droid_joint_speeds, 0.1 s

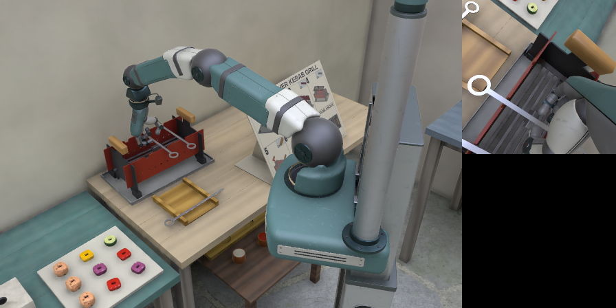R joints 29 70 48 62 -76, 607 -338 139, -41 -44 -80, 55 58 -60, 9, tips 17 30 107, 18 64 107, 7 43 74. Torso joints 718. Base. Camera 31 911 1042, 20 -79 -59, -97 -23 -2

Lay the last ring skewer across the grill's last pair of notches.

[0.00, -0.07, 0.04, 0.03, 0.00, 0.90, 0.000, 0.000, 0.000, 0.000, 0.000, 0.000, 0.000, 0.000, 0.000, 0.001, 0.000, 0.000, 0.00]
